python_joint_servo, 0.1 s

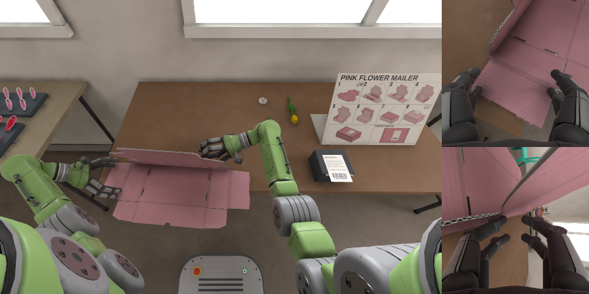R joints -4 3 47 41 110 -120 -45, 497 61 842, -18 92 -35, 5 37 93, 23, tips 19 -21 147, 18 18 147, -18 18 146, -18 -18 147. L joints 52 3 64 20 94 -141 29, 436 413 788, 25 -65 -72, -94 -35 0, 120, tips 18 68 146, 18 -68 146, -18 -69 146, -18 69 146. Torso joints 632. Base. Head 0 55. Camera 102 -3 1468, 57 0 -82, 0 -100 0
right.servo_j([-0.064, 0.047, 0.814, 0.710, 1.916, -2.092, -0.788])
right.gripper.move(0.023)
right.move_thumb(0.019, -0.021, 0.147)
right.move_index(0.018, 0.018, 0.147)
right.move_middle(-0.018, 0.018, 0.146)
right.move_ring(-0.018, -0.018, 0.147)
left.servo_j([0.914, 0.058, 1.109, 0.355, 1.638, -2.462, 0.508])
left.gripper.move(0.120)
left.move_thumb(0.018, 0.068, 0.146)
left.move_index(0.018, -0.068, 0.146)
left.move_middle(-0.018, -0.069, 0.146)
left.move_ring(-0.018, 0.069, 0.146)
torso.move(0.632)
base.move(0.000, 0.000, 0.000)
head.move(-0.002, 0.960)

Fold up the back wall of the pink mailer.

right.servo_j([-0.015, 0.126, 0.744, 0.610, 2.025, -2.001, -0.747])
right.gripper.move(0.025)
right.move_thumb(0.019, -0.023, 0.148)
right.move_middle(-0.018, 0.019, 0.146)
left.servo_j([0.914, 0.055, 1.076, 0.369, 1.622, -2.439, 0.483])
left.move_index(0.018, -0.068, 0.147)
left.move_middle(-0.018, -0.072, 0.145)
left.move_ring(-0.018, 0.061, 0.149)
torso.move(0.631)
